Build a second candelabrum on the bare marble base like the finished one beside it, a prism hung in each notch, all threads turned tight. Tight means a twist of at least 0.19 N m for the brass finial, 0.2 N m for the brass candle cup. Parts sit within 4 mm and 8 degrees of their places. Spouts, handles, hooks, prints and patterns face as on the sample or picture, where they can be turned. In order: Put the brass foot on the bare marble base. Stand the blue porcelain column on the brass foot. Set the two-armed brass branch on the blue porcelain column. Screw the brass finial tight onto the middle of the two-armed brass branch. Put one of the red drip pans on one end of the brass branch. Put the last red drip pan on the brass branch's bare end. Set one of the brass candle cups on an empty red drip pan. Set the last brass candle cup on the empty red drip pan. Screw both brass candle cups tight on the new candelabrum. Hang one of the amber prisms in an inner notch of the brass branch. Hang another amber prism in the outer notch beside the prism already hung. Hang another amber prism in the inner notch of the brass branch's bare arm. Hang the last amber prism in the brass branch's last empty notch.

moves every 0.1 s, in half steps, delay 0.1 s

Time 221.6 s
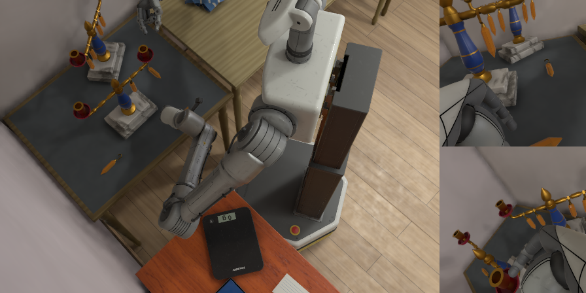C568 R416839498507543410408538511016t515528634i517573636m507547580r489544571e520801572 L431909447513594531593500462017t515473635i516426636m507453580r489457571e443855333

R505418489499468482500
R502418480499468482500
R498420469499466482500e420476471
R488434449498472486500e414480465
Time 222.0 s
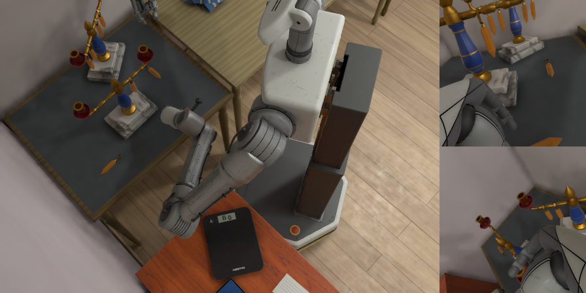C568 R418822497532538414414550490016t515528634i517573636m507547580r489544571e509796569 L431909447513594531593500462017t515473635i516426636m507453580r489457571e443855333

R472458426499484492500e421490462
R469480420499492494500e428496463
R475492432e448502470
R486498455
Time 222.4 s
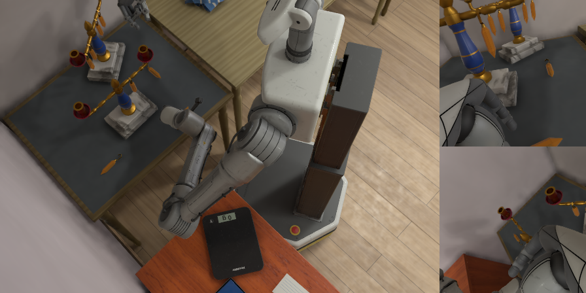C568 R413813482548534419421556477016t515528634i517573636m507547580r489544571e491793561 L431910447513594531593500462017t515473635i516426636m507453580r489457571e443855333

hold
hold
R503498500
hold
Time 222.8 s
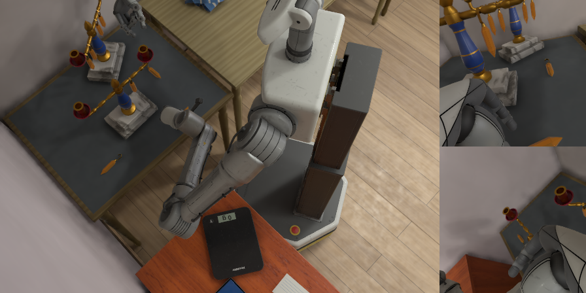C568 R411812478548534419421556477016t515528634i517573636m507547580r489544571e490792560 L431909447513594531592500462017t515473635i516426636m507453580r489457571e444854333

hold
hold
R502498497 L501498496
L499500494
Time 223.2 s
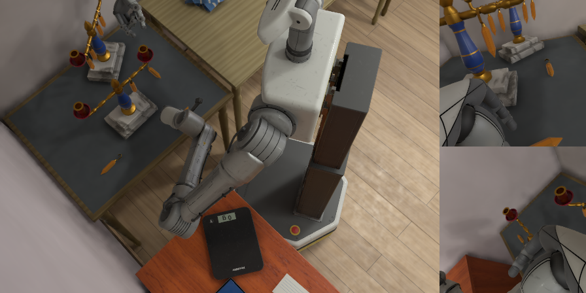C568 R411812478547534419421556477016t515528634i517573636m507547580r489544571e490793560 L431909447513594532593500462017t515473635i516426636m507453580r489457571e444854333

hold
R501498498 L501498498
hold
L503502500t500498499i500502499
L505522506
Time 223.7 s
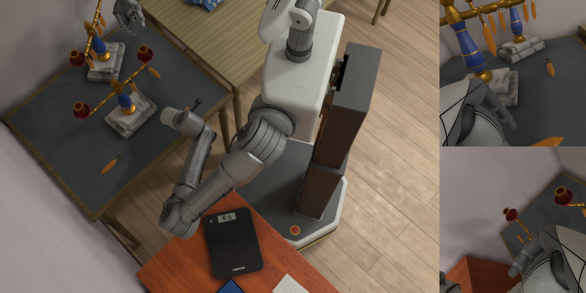C568 R411812478547534419420556477016t515528634i517573636m507547580r489544571e490793560 L431909446513594532593500462017t515473635i516426636m507453580r489457571e444854332

L509544514t500499500
L513552517
L511550515e516522522
L507532510t501496500i500504500e505512516
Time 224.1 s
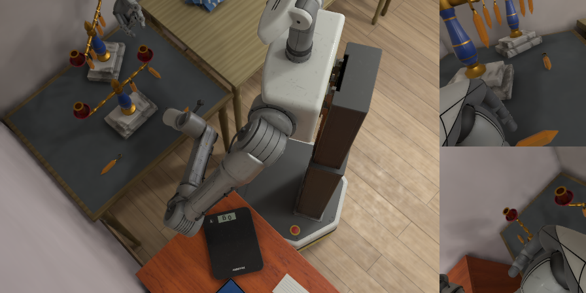C568 R411812478547534419420556477016t515528634i517573636m507547580r489544571e490792560 L432919449513594531592500462015t515471634i516428635m507453580r489457571e448859336

L505514504t501495500e501506508
Lt501495500i500504500e500502503
L501500498t501495500i500504500
Lt501495500i500504500
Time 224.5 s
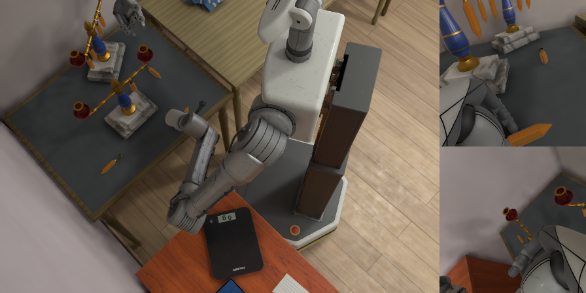C568 R411812478547534419420556477016t515528634i517573636m507547580r489544571e490793560 L433922451513594531592500462009t516467634i516431635m507453580r489457571e448860337

Lt501495500i501504500
Lt500498499i500501499
Lt501493498i501506498m500500499r500500499
Lt501487496i501512496m500500496r500500497
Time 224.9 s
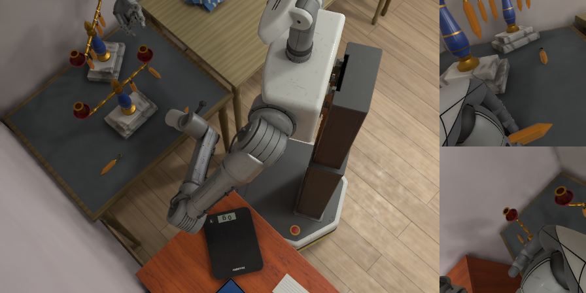C568 R411812478547534419420556477016t515528634i517573636m507547580r489544571e490793560 L433922451513594532592500462005t516465635i517434636m507453580r489457571e448860337

Lt501485495i502513496
Lt501485495m500500497r500500497
Lt501490497i502508498m500500497r500500497
Lt500495499i501505499m500500497r500500497
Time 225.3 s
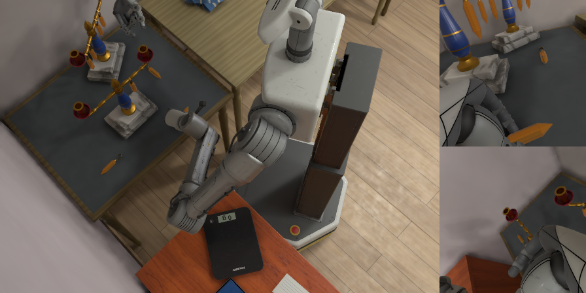C568 R411812478547534419420556477016t515528634i517573636m507547580r489544571e490793560 L433922451513594531593500462003t516463634i517435635m507453576r489456568e448860337

L501496498t500495499m500500497r500500497
L501472498i500506498m500500497r500499497
L502442501502502501500m500500497
L500426503504508508500e473474493
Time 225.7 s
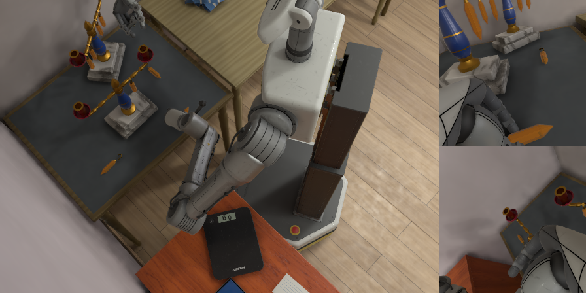C568 R411812478547534419421556477016t515528634i517573636m507547580r489544571e490793560 L433918450513594532593500462004t516464634i517434635m507453572r489456564e447859337

L498426503505512516500t501492498m500499499r500499499e473472490
L495432504506516522500t501491497i501507498m500499499
L494438505508522526500t501490497i501509498m500499498r500499498
L494442505510522527500t501489497i502511497
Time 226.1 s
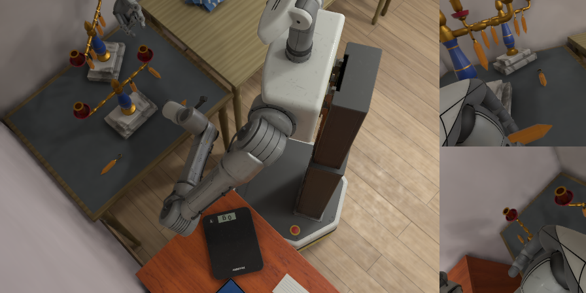C568 R411812478547534419420556477016t515528634i517573636m507547580r489544571e490793560 L432905451505594534589511455004t516464634i517434635m507452570r489455563e443854335

L495442506512522528500t501488496i502513496r500499498e487476481
L495442504512522528500t501486496i502514495m500500499
L494442505512524528500t501486495
L492444504510524527500t501486496
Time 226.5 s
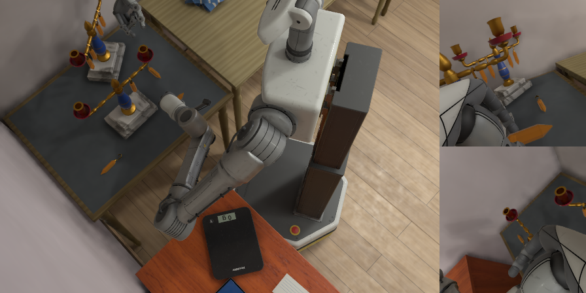C568 R411812478547534419420556477016t515528634i517573636m507547580r489544571e490793560 L430892453492591541575532443004t516463634i517435635m507451568r489454560e441850330

L494444505510522527500t501486496e489474482
L494444505512522528500t501486496e490476483
L494444505512522528500t501486496e493478483
L492444504512522528500t501486496e495480484
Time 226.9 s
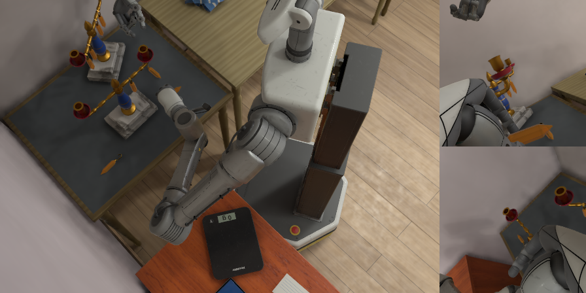C568 R411812478547534419420556477016t515528634i517573636m507547580r489544571e490793560 L427878455480584551553553434004t516464634i517435635m507451568r489454560e438843325

L492444504510522527500t501486496
L492446504510522527500t501486496
L491444506512522528500t501486496
L491444506512524528500t501486495
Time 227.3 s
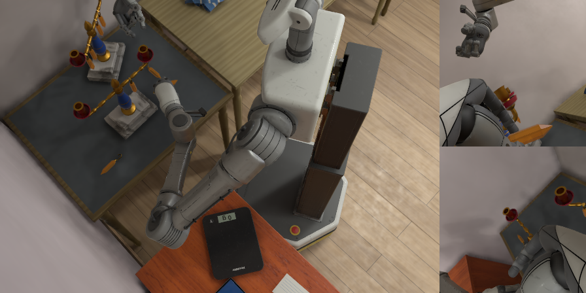C568 R411812478547534419421556477016t515528634i517573636m507547580r489544571e490793560 L425868456473576559532565431004t516464634i517435635m507451568r489454560e438840322

L492444504512524528500t501486495e510504490
L492444504512522528500t501486496e519518494
L491444506510522527500t501486496e533542502
L491444506510522527500t501486496
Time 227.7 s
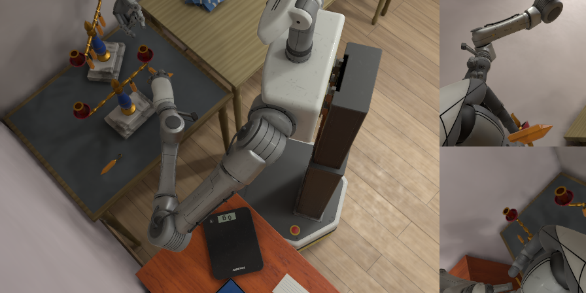C568 R411812478547534419421556477016t515528634i517573636m507547580r489544571e490793560 L423855458469564570505575434004t516463634i517435635m507451568r489454560e440840320

L493444507512522528500t501486496
L491444506512522528500t501486496
L491444506510522527500t501486496
L491444506510522527500t501486496e516544549
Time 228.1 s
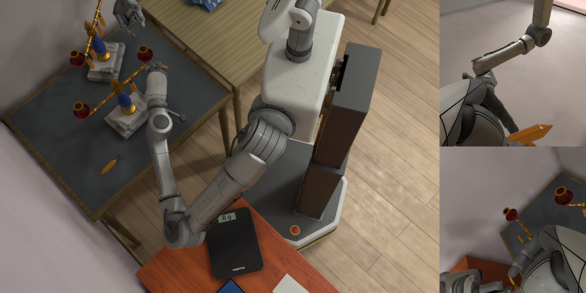C568 R411812478547534419420556477016t515528634i517573636m507547580r489544571e490793560 L420843460469553579479577440004t516464634i517435635m507451568r489454560e449853324

L491444506512522528500t501486496e504532552
L491446506512522528500t501486496
L491444506512522528500t501486495
L491442506510522527500t501486495
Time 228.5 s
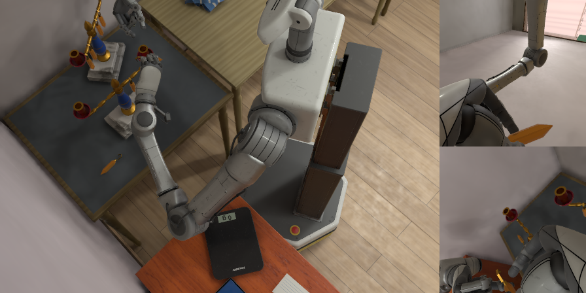C568 R411812478547534419421556477016t515528634i517573636m507547580r489544571e490793560 L418831461473540588454574452004t516464634i517435635m507451568r489454560e449859333

L489442505509522529500t501486496i502513496
L488444506509522529500t501486496
L490448507510522527500t501486496
L491454506508518523500t501486495
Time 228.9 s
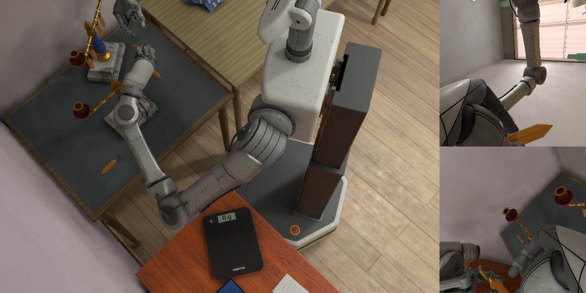C568 R411812478547534419420556477016t515528634i517573636m507547580r489544571e490793560 L415819463481528594432565466004t516463634i517435635m507451568r489454560e442856341

L495464504505514516500t501486495
L499478502503508510500t501489496i502511496
L501490498t500493498i501507498
Lt500495499i501505499r500500501
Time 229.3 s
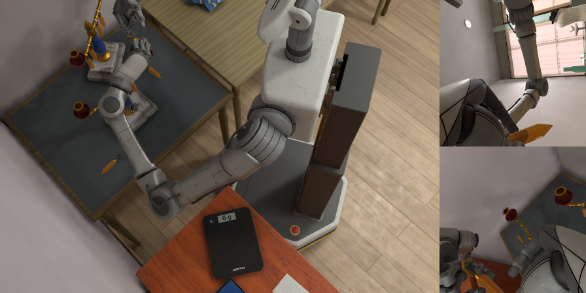C568 R411812478547534419420556477016t515528634i517573636m507547580r489544571e490793560 L414811464488522597421557477004t516463634i517435635m507451568r489454560e436852347

Lt500494499m500500501
R502500497 Lm500500502r500501502
R510506483500496503500 Lt500494498
R519514467500492503500
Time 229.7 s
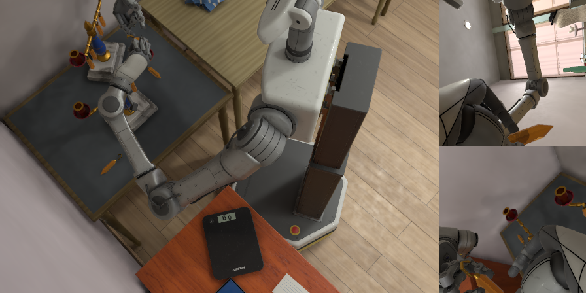C568 R411812478547534419420556477016t515528634i517573636m507547580r489544571e490793560 L414811464488522597421556477005t516464634i517434636m507452569r489454561e436852347

R521516461499490502500
R520514462499490502500t500501500i499498500
R514510473499494502500t501505500i500495500
R509504487i500494500
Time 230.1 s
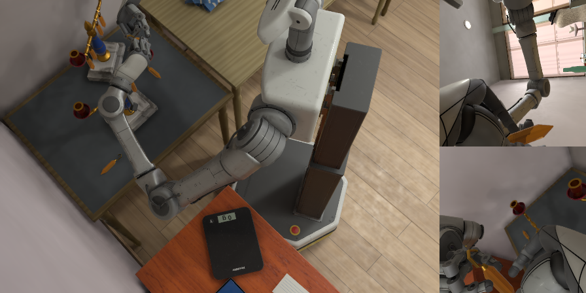C568 R415816471552535422421555472016t515528634i517573636m507547580r489544571e488795559 L414811464488522597421556477005t516464634i517434636m507452570r489454562e436852347

Rt501504500i501494500
Rt500504500i500494500
Rt500504500i500494500
Rt501504500i500498499
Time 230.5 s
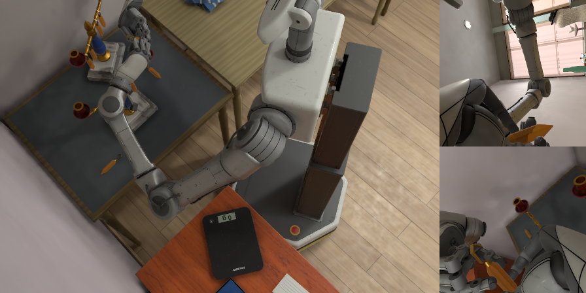C568 R416817469553535422421554471007t516534634i517566636m507547580r489544571e488796559 L414811464488522597421556477005t516464634i517434636m507452570r489454562e436852347

Rt500504499i501494498
Rt501509497i502489496m500500497r500500497
Rt501514495i503484494
Rt501513496m500500496r500500497
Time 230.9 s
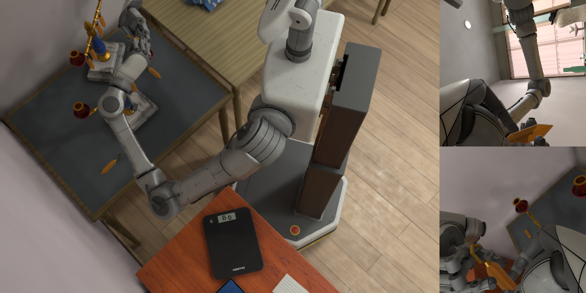C568 R416817469553535422421554471005t516535634i517565636m507547579r489544570e488796559 L414811464488522597421556477005t516464634i517434636m507452570r489454562e436852347

Rt501513496i502485495m500500497r500500497
Rt501513496m500500497r500500497 Li501507497
Rt501513496m500500497r500500497
Rt501513496m500500497r500501497 Lt500496499i500505498
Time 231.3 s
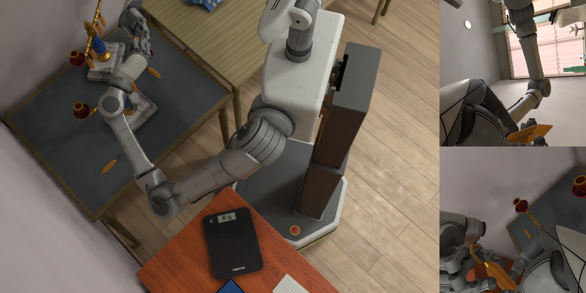C568 R416817469553535422421554471004t516535634i517564635m507547575r489544566e488796559 L414811464488522597421556477005t516464634i517434636m507452570r489454562e436852347

Rt501514496m500500497r500501497 Lt500498500i500502500
Rt501514496m500500497r500501497 L502498497t500501500i500500501
Rt501514496m500500497 Li500500501
Rt501514496m500500497r500501498 L503498500t500501500i500499500
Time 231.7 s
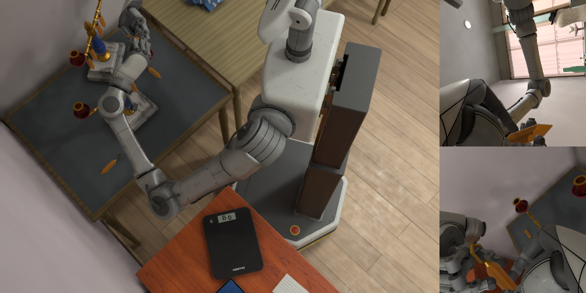C568 R416817469553535422421554471004t516535634i517564635m507548571r489545562e488796559 L414811464488522597421556477006t516464634i517433636m507451570r489454562e436852347

Rt501514496m500501498 Lt500501500
Rt501514496m500501498r500502499 Lt500503500i500497499
Rt501514496 Lt499506500i500494500m500500502r500501502
Rt501514496 L504498495m500502504r500501505
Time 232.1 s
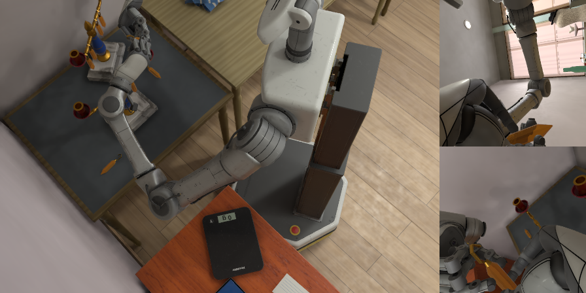C568 R416817469553535422421554471005t516535634i517564635m507549568r489546560e488796559 L414811464488522597421556477009t516466634i517432636m507451570r489454562e436852347

Rt501514496 L505494469501498498500m500501504r500501506
Rt501514496 L508492441501496496500t500502500m500502505r500501506
Rt501514495 L506506445499492484500m500502504
Rt501514495 L501524464500488473500m499501504
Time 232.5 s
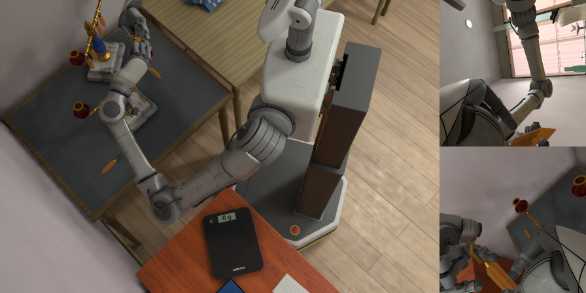C568 R416817469553534422421554471005t516535634i517564635m507549567r489547560e488796559 L414810458486522597422558476015t515471634i517426636m507453575r489456569e438852341

Rt501514496 L496534482501484468500r500500501
Rt501513496 L496536492499484467500e543534489
Rt501513496 L496536495499484467500m500499501
R504502498t501514496 L495538494499482467500m500499501
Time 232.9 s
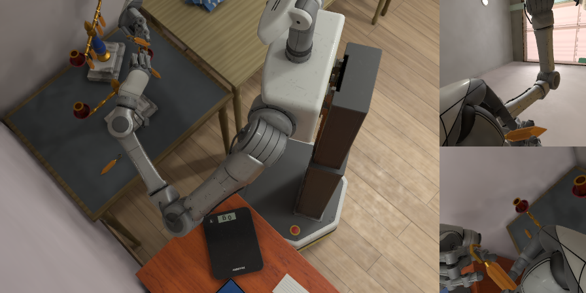C568 R416817469553535422421554471005t516535634i517564635m507549567r489547560e488796559 L413818453481527594442575467016t515472634i517426636m506454578r489456571e450860334

R515528493501510506500t501514496 L496536492499482467500m500499501
R527562490502520511500t501514496 L496536492499482467500m500499501
R537586490501526516500t501514496 L497536493498482469500
R540592489501528516500t500514496 L497536493498482469500
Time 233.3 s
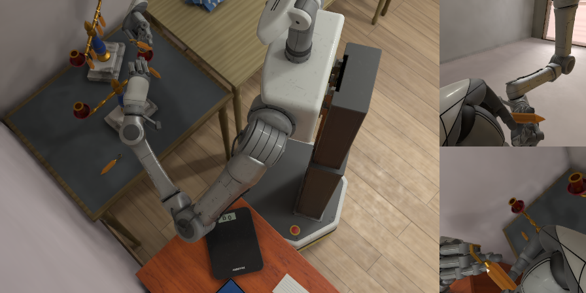C568 R418823468546537419417552477005t516535634i517564635m507549567r489547560e493799561 L411825451477532592464585461016t515472634i517426636m507453579r489456571e456863331

R535578489501526513500t500514496e552528520 L495536494499482467500
R525560489500520510500t500514496e538524513 L493536493499482467500
R520550490500516510500t500514495e530528507 L494538491499482467500
R521550491501516508500t500514495 L494538491499482467500
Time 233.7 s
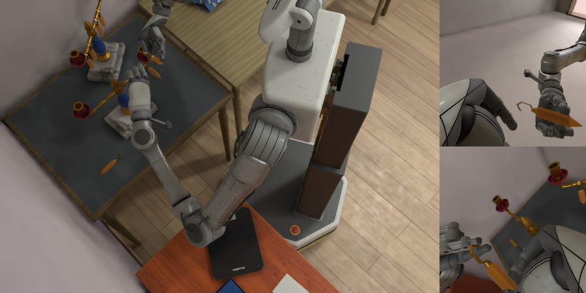C568 R424842465525541413410542494005t516535634i517564635m507549567r489547560e506806566 L410835450474540588495590457016t515472634i517426636m507453580r489456571e464866326

R523550492501516508500t500514495 L493538493499484467500
R523548492500516510500t500514496 L495534494498484469500
R523548489500516510500t500514496 L495536494496482468500
R520548490501516508500t500514496 L493536493497482466500
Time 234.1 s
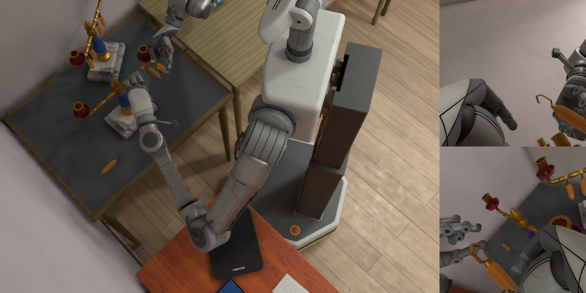C568 R427851464514543411407537503005t516535634i517564635m507549567r489547560e512815566 L408842448474547585519588457016t515472634i517426636m507453580r489456571e466865323

R519548491501516508500t500514496 L491536491499482467500
R519548491499516509500t500514496 L494536491499482467500
R519548491500516510500t500514496 L494536491498482469500
R517550493500516510500t500514496 L493536493498482469500e478478486
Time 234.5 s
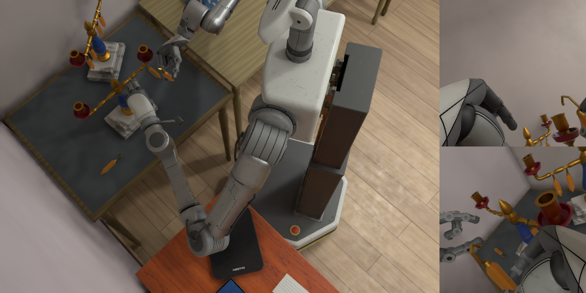C568 R431862462501544410406532514005t516535634i517564635m507549567r489547560e522834562 L406851446476554581546580461016t515472634i517426636m507453580r489456571e465862319

R513560492501522513500t500514495 L492536494499482467500e475478490
R506572495501530516500t500514495 L490536493497482466500e479482495
R496570499501534518500t500514496 L493536493496482468500e481488499
R481558506500534520500t500514496 L494536491498482469500e483490500
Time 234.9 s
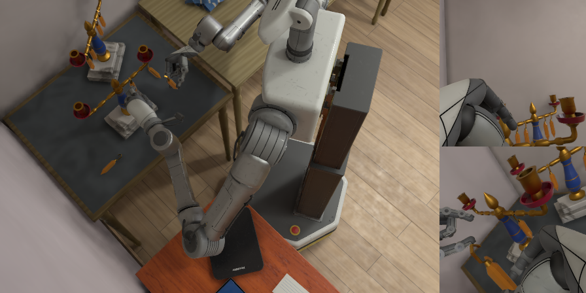C568 R432875461482544412407523530005t516535634i517564635m507549567r489547560e537855549 L404860445480560577569565468016t515472634i517426636m507453580r489456571e461858317

R459542515501534518500t500514496 L491536491498482469500e485492504
R438528524501534518500t500514496 L490536493497484466500
R422516530501534518500t500514496 L492536494497484466500
R414506534501534518500t500514496e471550387 L493536493496482468500
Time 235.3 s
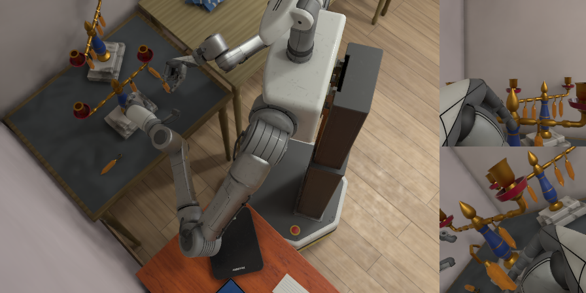C568 R421885466453540421416509554005t516535634i517564635m507549567r489547560e547877519 L402869443487566574588542478016t515472634i517426636m507453580r489456571e458856317

R423498531501528516500t500514495e464536403 L493538493496482468500
R439498523502522511500t500514495e467526417 L492536494498482469500
R466498513501514508500t500514495e478516445 L492534494498482469500
R488496503t500514496e489508475 L493534493498484469500
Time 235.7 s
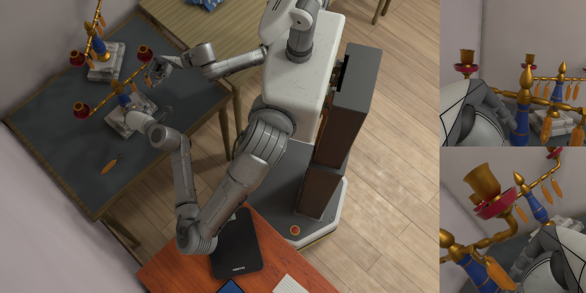C568 R406886471437536431426501567005t516535634i517564635m507549567r489547560e542882506 L401877442493569572597522489016t515472634i517426636m507453580r489456571e456856319

R500494500499502502500t500514496 L495530494497486473500
R502496501t500514496 L496522495498488479500
Rt500514496 L498512499498494489500
Rt500514496
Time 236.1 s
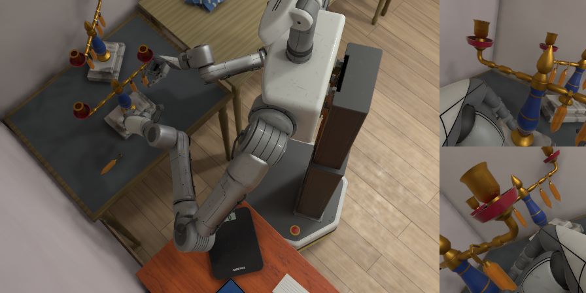C568 R404886472435534432428500569005t516535634i517564635m507549567r489547560e541883503 L399884440500570571600502499016t515472634i517426636m507453580r489456571e454856321

Rt500514496
Rt500514496
Rt500514496
Rt500514496
R502496501t500514496
R500496503t500514495 L503498502
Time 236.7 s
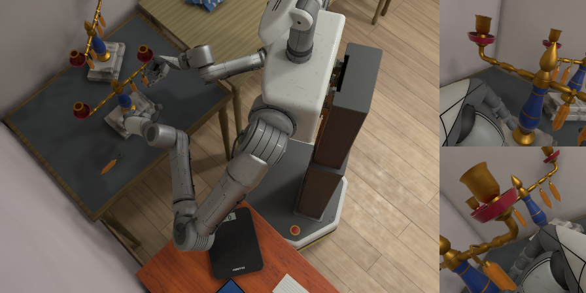C568 R404885472435534432428500570005t516535634i517564635m507549567r489547560e541883503 L399884440500571571600500500016t515472634i517426636m507453580r489456571e454856321

Rt500514495
Rt500514496
Rt500514496
Rt500514496
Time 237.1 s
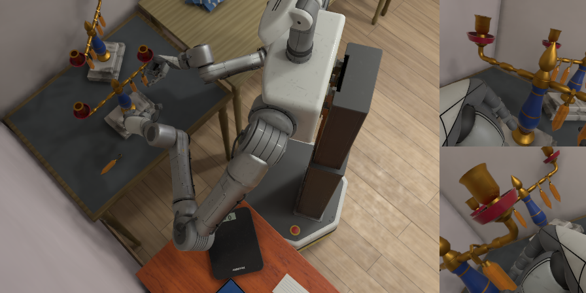C568 R404885472435534432428500569005t516535634i517564635m507549567r489547560e541883503 L399884440500571571600500500016t515472634i517426636m507453580r489456571e454856321

R500498503500502500500t500514496
R495500506500508500500t500514496
R492502511500510500500t500514496
R488504513t500514496
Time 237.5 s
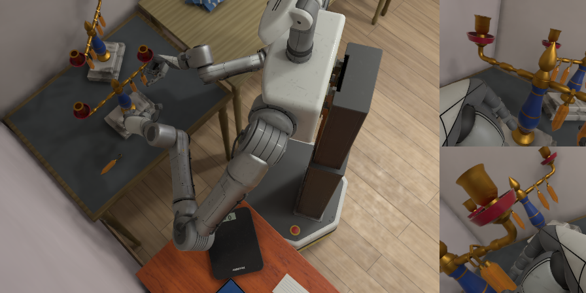C568 R403885473433534435431500572005t516535634i517564635m507549567r489547560e540884501 L399884440500571571600500500016t515472634i517426636m507453580r489456571e454856321

R487506515t500514496
R491508513t500514496
R496510509t500514495
R498512503t500514495
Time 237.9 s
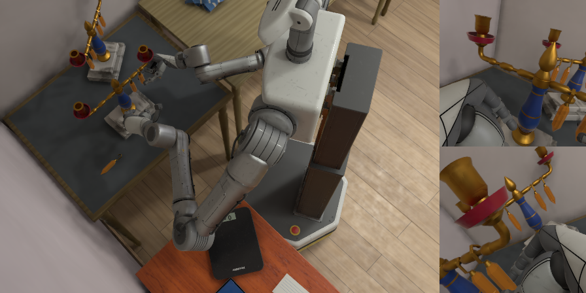C568 R400888476432534436432501573005t516535634i517564635m507549567r489547560e538884500 L399884440500571571600500500016t515472634i517426636m507453580r489456571e454856321

R500510500t500514496
R503504500t500514496
Rt500514496
Rt500514496
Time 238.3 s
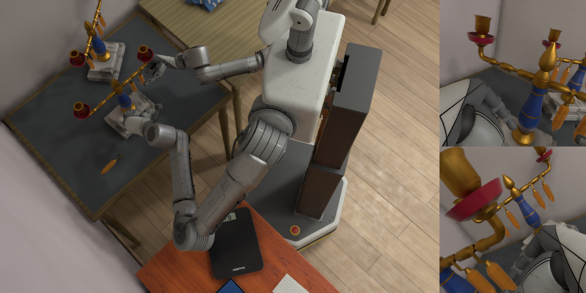C568 R400889476432534436432500573005t516535634i517564635m507549567r489547560e538884499 L399884440500570571600500500016t515472634i517426636m507453580r489456571e454856321

Rt500514496
Rt500508498i502492498
Rt500501500i500499500
R504498501t500499500i500501500
R503498500
Rt500499499i500500499
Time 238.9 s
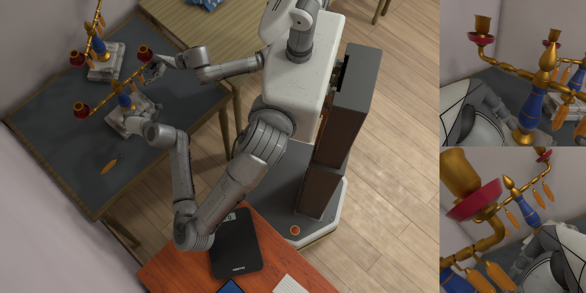C568 R400889476432534436432500573007t516534634i517565636m507549567r489547560e539884499 L399884440500571571600500500016t515472634i517426636m507453580r489456571e454856321

R501498498t500499500i500501500
Rt499496500i499504500
R503498500t499494500i499508500m500499505r500498505
R512496511r500497507
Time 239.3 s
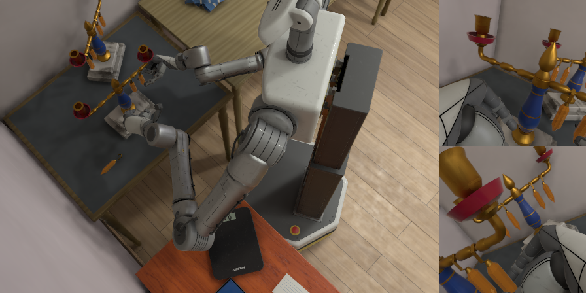C568 R400889476432534436432500573012t515531634i517568636m507549568r489547560e538884498 L399884440500571571600500500016t515472634i517426636m507453580r489456571e454856321

R529492538503498500500t500498500m500499508r500497507
R528484560505490496500i500501500m500500505r500499506
R509470563510480493500m500501504
R488460561515472489500m500500502e454408682
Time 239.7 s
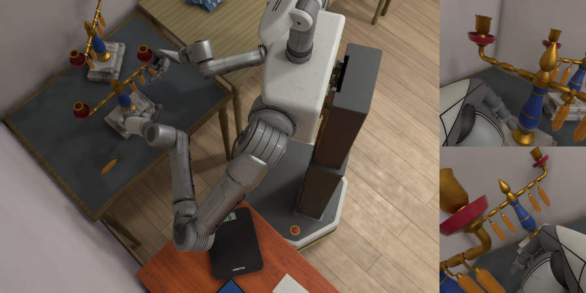C568 R404888483434537434430500571017t515527634i516574636m507547575r489544568e542881509 L399884440500570571600500500016t515472634i517426636m507453580r489456571e454856321

R480458558518470486500m499500502r500500501e437380682
R480460552517472487500m499500502
R484466543513476489500m500500502
R492476529509484491500m500500502 L504496498
